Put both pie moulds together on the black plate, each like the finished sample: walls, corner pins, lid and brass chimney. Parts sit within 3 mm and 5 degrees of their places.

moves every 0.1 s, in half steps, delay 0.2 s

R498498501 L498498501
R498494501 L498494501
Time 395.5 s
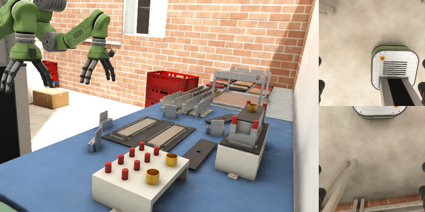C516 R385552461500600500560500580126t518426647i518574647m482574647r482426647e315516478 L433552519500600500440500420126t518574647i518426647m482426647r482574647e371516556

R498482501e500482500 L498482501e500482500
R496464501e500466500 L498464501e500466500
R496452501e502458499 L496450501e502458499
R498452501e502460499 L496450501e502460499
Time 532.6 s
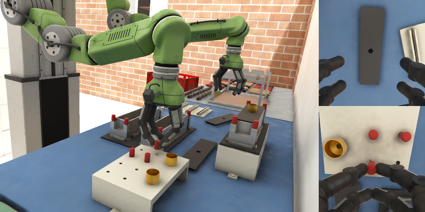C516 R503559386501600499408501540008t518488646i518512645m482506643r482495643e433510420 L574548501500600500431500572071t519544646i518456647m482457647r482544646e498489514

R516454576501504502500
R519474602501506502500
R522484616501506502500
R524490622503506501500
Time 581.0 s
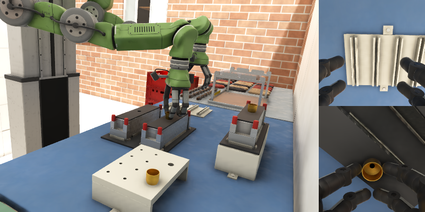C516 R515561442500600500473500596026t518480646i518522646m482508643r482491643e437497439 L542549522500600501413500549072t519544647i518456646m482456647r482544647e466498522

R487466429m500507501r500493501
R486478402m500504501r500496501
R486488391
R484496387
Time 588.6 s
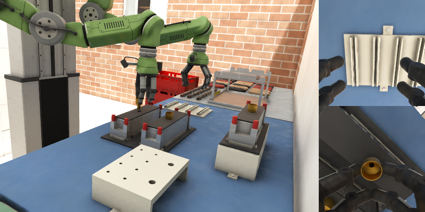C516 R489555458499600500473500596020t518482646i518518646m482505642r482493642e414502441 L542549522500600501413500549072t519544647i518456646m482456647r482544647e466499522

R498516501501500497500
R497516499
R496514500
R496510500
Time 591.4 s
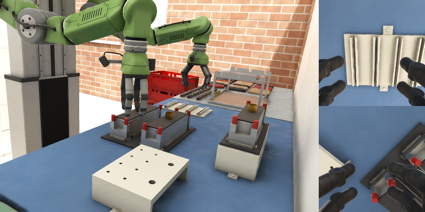C516 R482549404500600501473499596042t518471646i518529647m482529646r482471646e412501432 L542549522500600500413500549072t519544647i518456646m482456647r482544647e466499522

R447498390497500502500
R442500402
R448500424
R459500448
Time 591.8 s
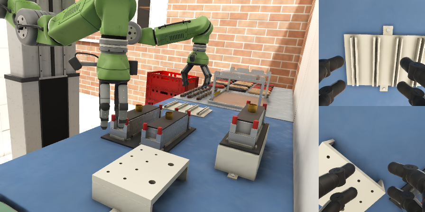C516 R472548379500600501473499596042t518471646i518529647m482529646r482471646e413502426 L542549521500600501413500549072t519544647i518456646m482456647r482544647e466499522

R476498474
hold
hold
hold
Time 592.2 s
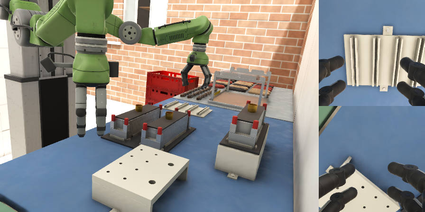C516 R465548370500600500473500596042t518471646i518529647m482529646r482471646e412503423 L542549521500600501413500549072t519544647i518456646m482456647r482544647e466499522

hold
hold
R497500499
hold
hold
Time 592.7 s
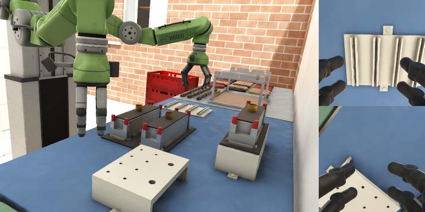C516 R465548370500600500473500596042t518471646i518529647m482529646r482471646e412503423 L542549521500600501413500549072t519544647i518456646m482456647r482544647e466499522

hold
hold
hold
hold
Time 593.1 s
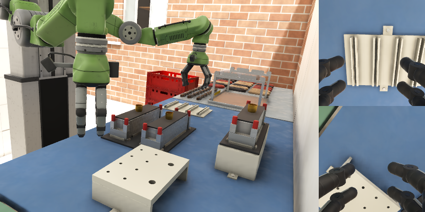C516 R465549370500600500473500596042t518471646i518529647m482529646r482471646e412503423 L542549521500600501413500549072t519544647i518456646m482456647r482544647e466499522

hold
hold
hold
hold
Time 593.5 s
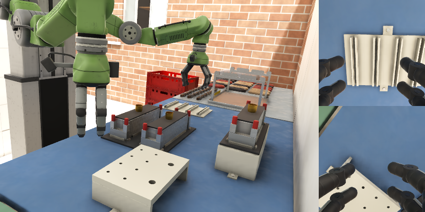C516 R465549370500600500473500596042t518471646i518529647m482529646r482471646e412503423 L542549521500600501413500549072t519544647i518456646m482456647r482544647e466499522

done
